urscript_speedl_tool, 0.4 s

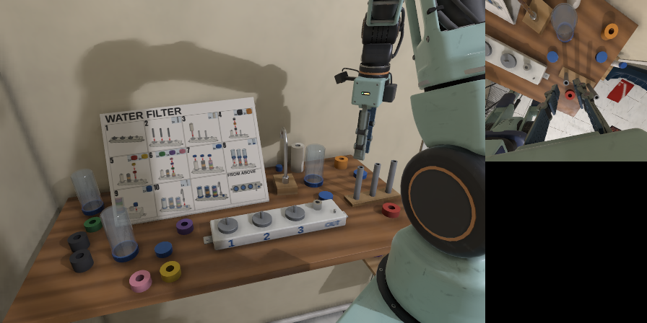R 287 343 693, 0 100 0, 57 0 83, 36. Base. Camera 1367, -2 47 88, 100 5 0

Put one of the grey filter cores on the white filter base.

speedl(in_tool([-0.003, 0.001, 0.030, 0.00, 0.00, -0.02]), a=5)
rq_move(189)
set_base([0.000, 0.000, 0.000])
